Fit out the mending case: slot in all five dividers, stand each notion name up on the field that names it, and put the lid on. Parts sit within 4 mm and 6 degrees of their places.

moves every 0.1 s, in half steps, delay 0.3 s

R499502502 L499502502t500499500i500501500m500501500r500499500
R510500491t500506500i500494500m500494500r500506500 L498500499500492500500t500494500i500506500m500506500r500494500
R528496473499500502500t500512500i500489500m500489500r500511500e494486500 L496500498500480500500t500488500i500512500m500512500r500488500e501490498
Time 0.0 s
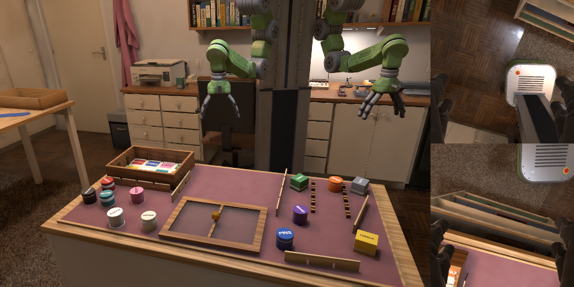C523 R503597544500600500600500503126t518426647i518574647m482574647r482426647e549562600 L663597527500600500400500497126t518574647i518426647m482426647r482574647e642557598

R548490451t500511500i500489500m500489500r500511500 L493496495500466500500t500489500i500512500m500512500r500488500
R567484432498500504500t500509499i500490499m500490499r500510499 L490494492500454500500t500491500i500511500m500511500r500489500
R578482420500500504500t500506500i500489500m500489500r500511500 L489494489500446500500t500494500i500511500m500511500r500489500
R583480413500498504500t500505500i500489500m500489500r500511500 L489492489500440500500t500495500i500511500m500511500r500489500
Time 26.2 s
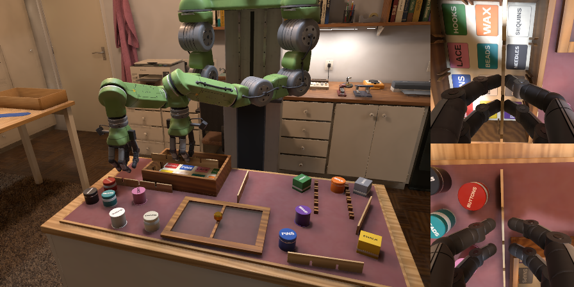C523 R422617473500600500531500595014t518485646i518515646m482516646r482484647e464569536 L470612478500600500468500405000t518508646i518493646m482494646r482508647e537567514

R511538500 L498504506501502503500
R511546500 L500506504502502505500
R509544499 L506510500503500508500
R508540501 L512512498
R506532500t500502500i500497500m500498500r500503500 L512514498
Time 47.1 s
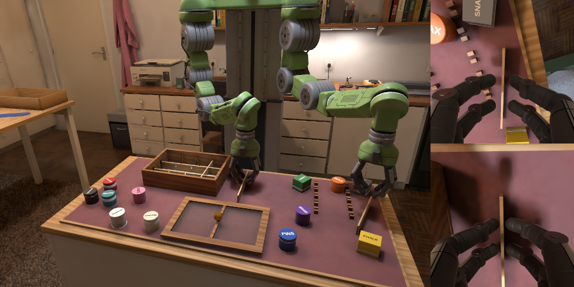C523 R522630469500600500595500470006t518490646i518511646m482511646r482488646e494589538 L605617425500600500580500439015t518515646i518484646m482484646r482516646e587569499

R498500504t500505497i500491496m500492496r500508496
R498496504t500511494i500483491m500484491r500516492
R497486501t500515492i500479488m500479488r500520489
R495464502i500480489m500480489
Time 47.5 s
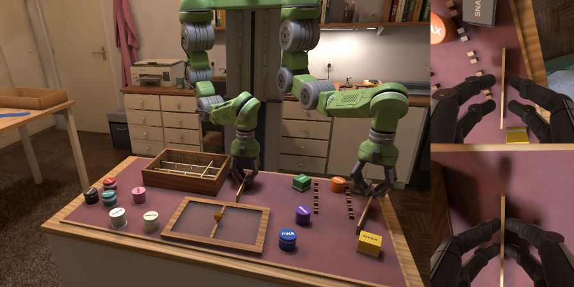C523 R522630469500600500595500470001t518492647i518510647m482508647r482491647e494589538 L605617425500600500580500439015t518515646i518484646m482484646r482516646e587569499

R489444506m500481490
R466430519
R440428531500502500500r500519491
R410450545
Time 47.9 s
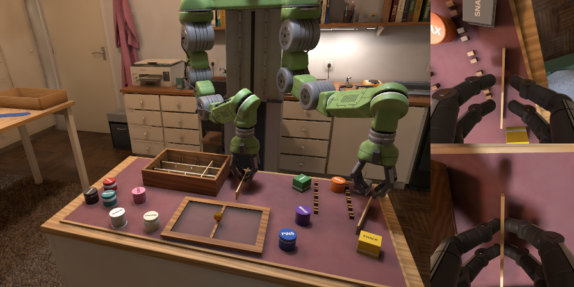C523 R522626469500600500595500470000t518493646i518508646m482507646r482492645e494587538 L605617425500600500580500439015t518515646i518484646m482484646r482516646e587569499

R392480553
R384498556
R387502555501502503500
R392504553
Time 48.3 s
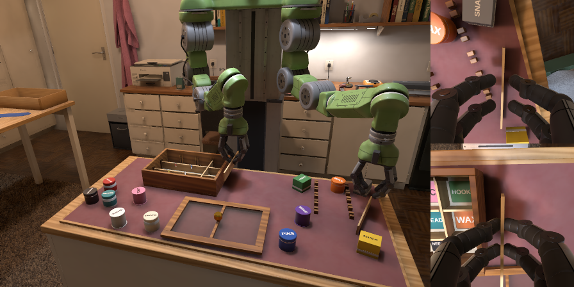C523 R510612475501600499595499469000t518493646i518508646m482507646r482492646e490579544 L605617425500600500580501439015t518515646i518484646m482484646r482516646e587569499

R402504549
R423508540e496480537 Le501498498
R447510528e499488523
R472508516
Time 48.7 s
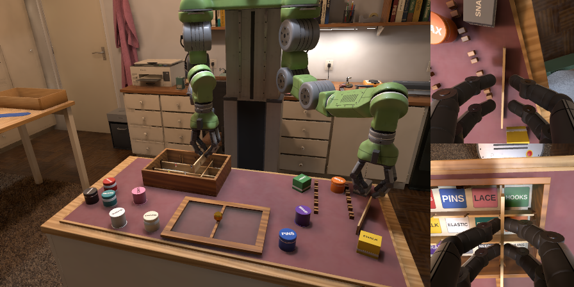C523 R487611486501600499595499469000t518493646i518508646m482507646r482492646e484578559 L605617425500600500580500439015t518515646i518484646m482484646r482516646e587569499

hold
hold
hold
R499506497499498502500 L500520500
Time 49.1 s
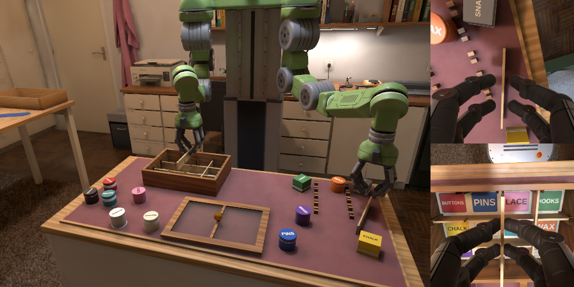C523 R475612492500600499595499469000t518493646i518508646m482507646r482492646e483577564 L605617425500600500580500440015t518515646i518484646m482484646r482516646e587569498

R498508495497494501500 L500538500
R498512499492496503500 L502546501500502500500
R500514506488498504500 L502544501498502499500
R502516512e503512525 L501540503
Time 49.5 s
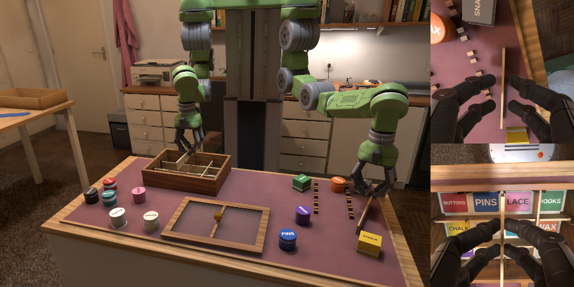C523 R475612492500600499595500469000t518493646i518508646m482507646r482492646e483577564 L605618425500600500580500439015t518515646i518484646m482484646r482516646e587570498

R504516512e501498518 L498534504t500498500i500502500m500502500r500498500
R503520508 L499522502t500496500i500504500m500504500r500496500
R499524502504500500500 Lm500504500
R497530497510500497500 L500504500t500496500i500504500m500504500r500496500
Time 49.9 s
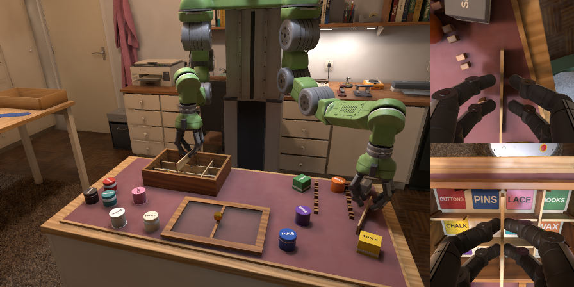C523 R475615492498600494596500471000t518493646i518508646m482507646r482492646e484581568 L606627425500600500579500439015t518515646i518484646m482484646r482516646e587575499

R498538495512500496500 Lt500496500i500504500m500504500r500496500
R497542497508500497500 Lt500496500i500504500m500504500r500496500
R497542501503500497500 Lt500496500i500504500m500504500r500496500
R498532504 Lt500501500i500500501m500505500r500496500
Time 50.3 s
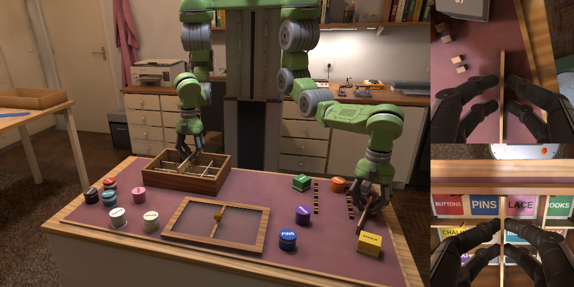C523 R475619492498600497596501471000t518494646i518508646m482507646r482492646e483581567 L606630425500600500579500439007t518511646i518488646m482488646r482512646e587576499

R501522503 Lt500498499i500503499m500503499r500497499
Lt500492497i500512495m500511495r500489495
Lt500486494i500519490m500518490r500482490
Lt500486493i500521489m500520489r500480489
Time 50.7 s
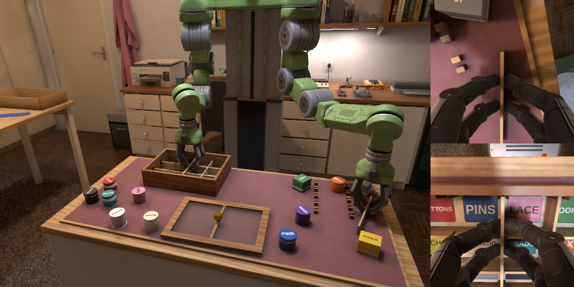C523 R475627492501600501596500471000t518494646i518508646m482507646r482492646e483584565 L606630425500600500579500439002t518508647i518490647m482491647r482509647e586576499

hold
Rt500511495i500485493m500486493r500515493 L499500502
Rt500504498i500495498m500495498r500505498 L499494502
Rt500499500i500501500m500501500r500499500 L499484502
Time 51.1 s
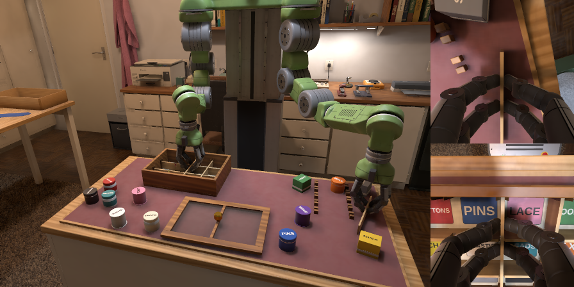C523 R475628492500600501596500471000t518494646i518508646m482507646r482492646e483585566 L606630425500600500579500439000t518506646i518492646m482493646r482507646e587576499

Rt500499500i500501500m500501500r500499500 L497462503
Rt500498500i500501500m500501500r500498500 L488442508
Rt500498500i500502500m500502500r500498500e499498497 L464428520500498500500e486458514
Rt500496500i500504500m500504500r500496500 L437426533500496500500
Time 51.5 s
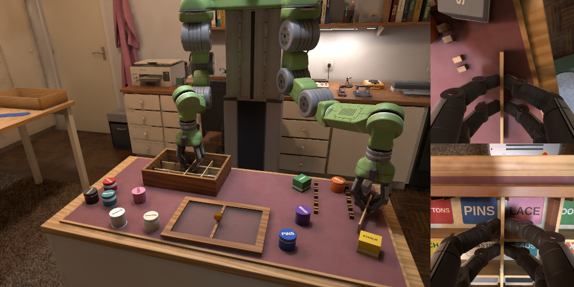C523 R475628492500600501596500471001t518492646i518509646m482508646r482491646e483585566 L606629425500600500579500439000t518506646i518492646m482493646r482507646e587576499

R499496502 L410450545500494500500
R497488503t500497500i500502500m500503500r500498500 L391480555502492501500e466512547
R495464502t500498500i500501500m500502500e500494496 L383496558502492501500e467516549
R486448498m500502500 L383502558502492501500
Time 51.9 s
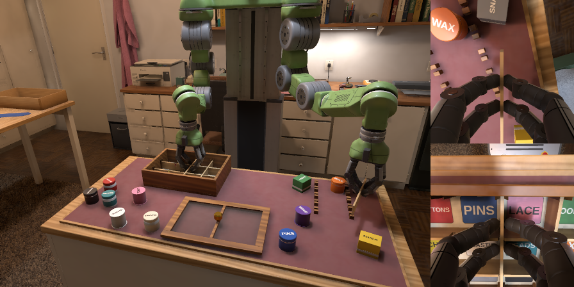C523 R475628492500600501596500471006t518489646i518511646m482510646r482488646e483585565 L599614428500600499580499440000t518506646i518492646m482493646r482507646e584569503

R459442485t500499500i500501500r500499500 L384502561502492501500
R425448478 L383504560501492503500
R398468474 L383504558501494503500
R386490477 L383504558502494501500
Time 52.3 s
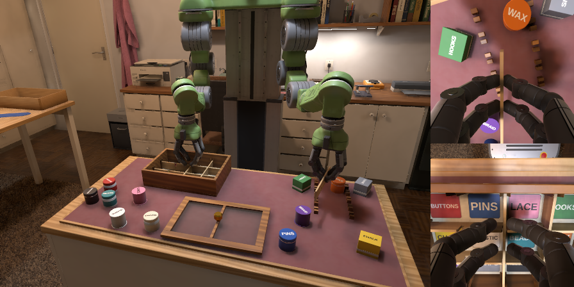C523 R473621491500600501596500471011t518486646i518514646m482513646r482486646e483583564 L575611440501600499583499444000t518506646i518492646m482493646r482507646e577572514

R380502492e469482464 L383504560502492501500
R378504513e470484479 L383504560501492503500
R383502537 L384504561501492503500
R387502553498500504500 L384504561501492503500
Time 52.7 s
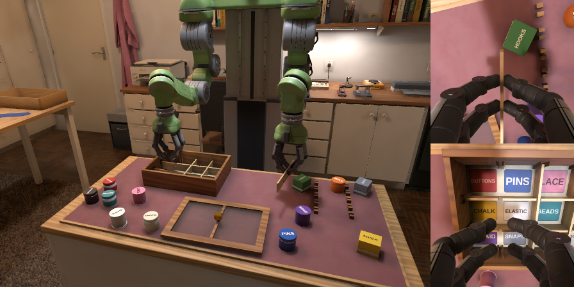C523 R454614486501600501596499471013t518486646i518514646m482514646r482486646e479576554 L551611452501600499586499449000t518506646i518492646m482493646r482507646e573575522

R391502561 L384502561501492503500e464496492
R393502560e484494502 L384504561502492501500e463486491
R399504556499500502500e464488498 L385504559502492501500
R410504552 L385504559501492503500
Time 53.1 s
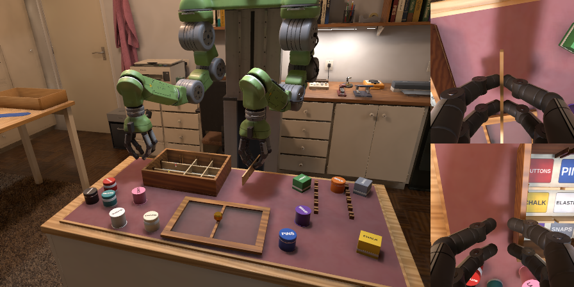C523 R429614492501600501596499471013t518486646i518514646m482514646r482486646e473574551 L526611464501600499589499454000t518506646i518492646m482493646r482507646e568577523

R429502540 L383502558501492503500
R452502528 L385502559501494503500
R476502516 L385502559501494503500
L387502560501492503500
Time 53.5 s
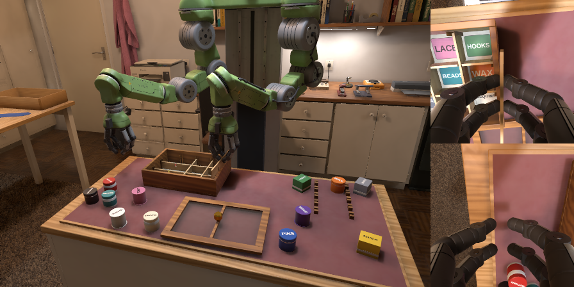C523 R408614504501600500596499471013t518486646i518514646m482514646r482486646e465572551 L502612476501600500591499459000t518506646i518492646m482493646r482507646e559576521

L395502556500492504500
L403502551498494504500
L423504540499496502500
L447506530501496503500
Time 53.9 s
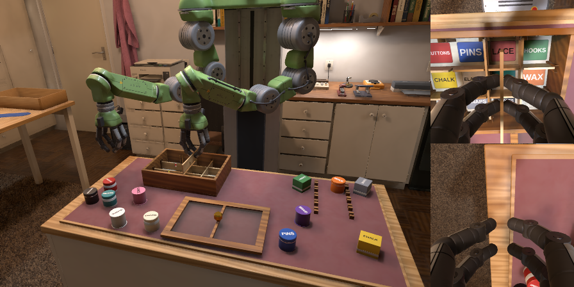C523 R401614508500600500596500471013t518486646i518514646m482514646r482486646e462572551 L477612488502600500593499464000t518506646i518492646m482493646r482507646e542576519

L474506515
L493502506
hold
hold
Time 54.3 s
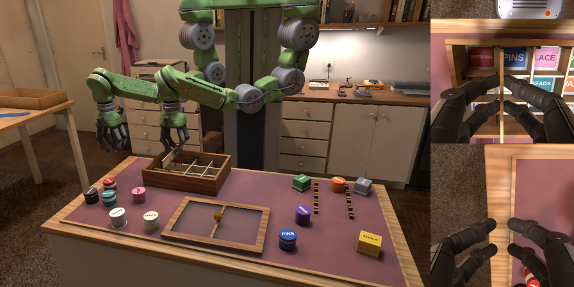C523 R401614508500600500596500471013t518486646i518514646m482514646r482486646e462572551 L461612496501600500595499468000t518506646i518492646m482493646r482507646e530575519

hold
hold
L502502501
R504500502
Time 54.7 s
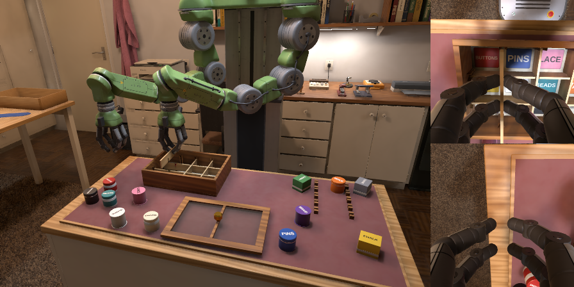C523 R401614508500600500596500471013t518486646i518514646m482514646r482486646e462572551 L460612497500600500595500468000t518506646i518492646m482493646r482507646e529576519

hold
hold
hold
hold
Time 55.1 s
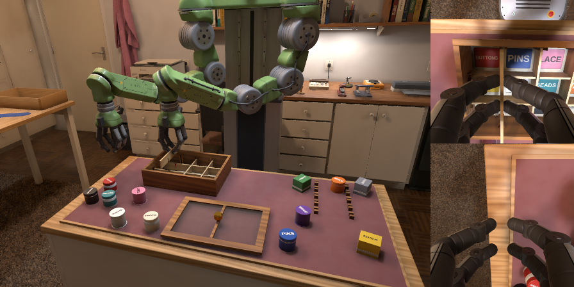C523 R401614508500600500596500471013t518486646i518514646m482514646r482486646e462572551 L460612497500600500595500468000t518506646i518492646m482493646r482507646e529576519

R502496501 L502498501
R502482501e498478499 L502484501e498478499
R502466501e498462499 L504466502e498460499
R504456502e498452499 L504454502e498450499
R504454502e498452499 L504456502e496450498
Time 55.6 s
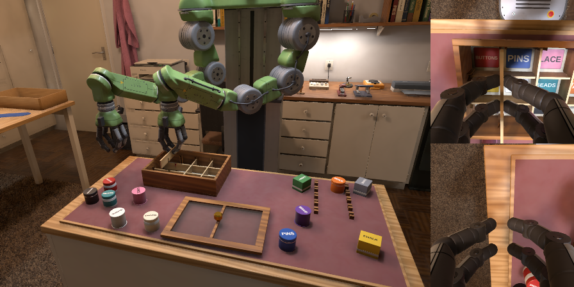C523 R401614508500600500596500471013t518486646i518514646m482514646r482486646e462571551 L460612497500600500595500468000t518506646i518492646m482493646r482507646e529576519

R502460501e498454499 L502462501e496452498
R502474501e498466499 L502476501e498464499
Re498482499
hold
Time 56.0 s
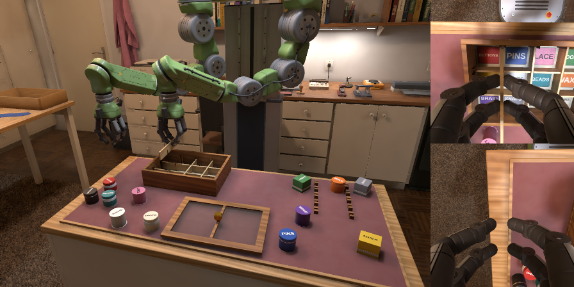C523 R401605508500600500596500471013t518486646i518514646m482514646r482486646e462563551 L460603497500600500595500468000t518506646i518492646m482493646r482507646e529567519

hold
hold
hold
Li500521488r500482491 B499498500
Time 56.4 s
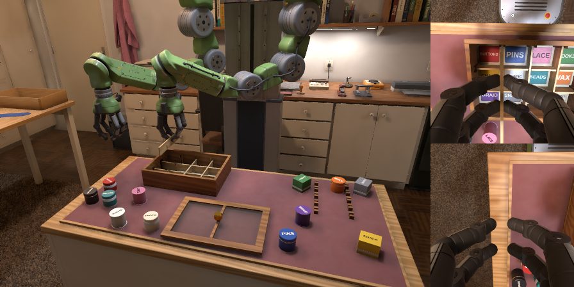C523 R401601508500600500596500471013t518486646i518514646m482514646r482486646e462559551 L460600497500600500595500468000t518506646i518492646m482493646r482507646e529563519

B495489500
B488476500
B482464499
B479459499
B480461499
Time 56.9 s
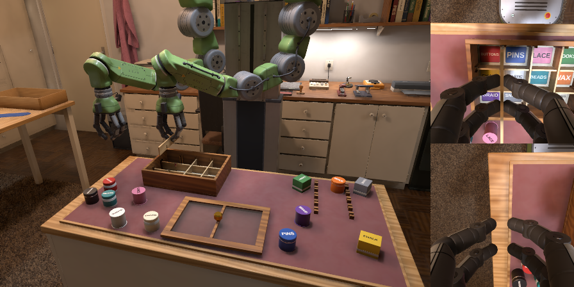C523 R400601508500600501596500471013t518486646i518514646m482514646r482486646e461559552 L459600497500600501595500468000t518506646i518492646m482493646r482507646e528563521

B484469499
B491482500
hold
hold
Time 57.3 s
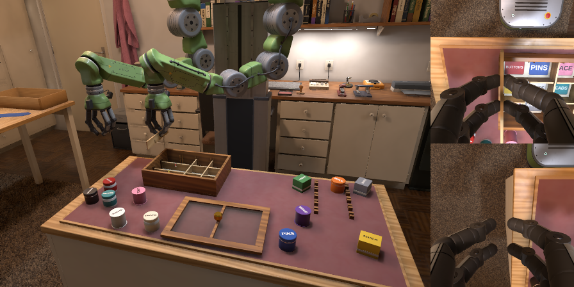C523 R386602523500600500596500471013t518486646i518514646m482514646r482486646e448559565 L445600512500600500595500468000t518506646i518492646m482493646r482507646e515563533

hold
hold
hold
hold
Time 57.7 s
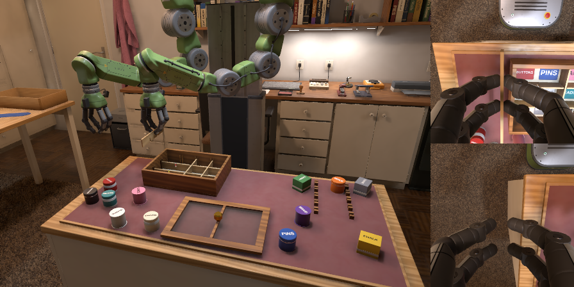C523 R384601525500600500596500471013t518486646i518514646m482514646r482486646e445559568 L442600514500600500595500468000t518506646i518492646m482493646r482507646e513563537

hold
hold
hold
hold
